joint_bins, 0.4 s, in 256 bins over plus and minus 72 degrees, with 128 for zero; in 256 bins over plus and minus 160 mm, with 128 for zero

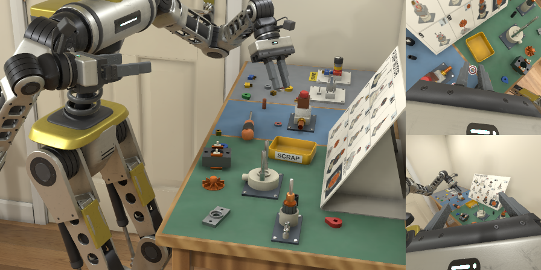R joints -12 43 59 130 -50 79 -40, 295 -292 349, 51 86 -7, 85 -50 13, 110. L joints 24 51 -10 127 -114 90 4, 433 231 157, 45 -34 -82, -60 -80 0, 20. Torso joints 426. Base. Camera 944 -1324 753, -39 82 -42, 90 43 1

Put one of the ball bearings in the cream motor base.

128 128 128 128 128 128 128 255 155 104 101 115 124 135 119 0 128 128 128 128
